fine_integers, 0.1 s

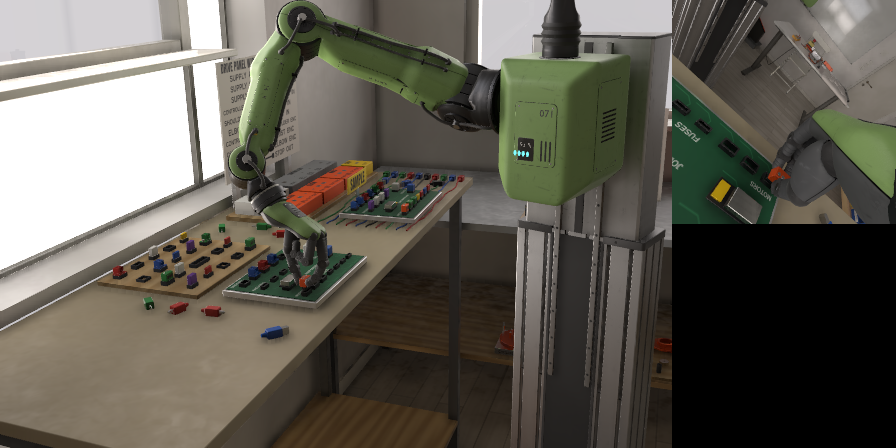R 414 -286 49, 16 10 -98, -35 94 4, 8, tips 15 35 124, 24 59 125, 6 57 126, -10 43 56. Base. Camera 1311 617 545, -70 -65 -30, -67 74 -4
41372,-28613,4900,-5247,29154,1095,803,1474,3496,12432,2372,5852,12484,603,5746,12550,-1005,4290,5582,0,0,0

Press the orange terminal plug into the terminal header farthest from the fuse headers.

41391,-28638,4483,-5251,29126,972,0,1524,5098,11910,2257,5177,12240,554,4877,12157,-1004,4294,5575,2,-1,0
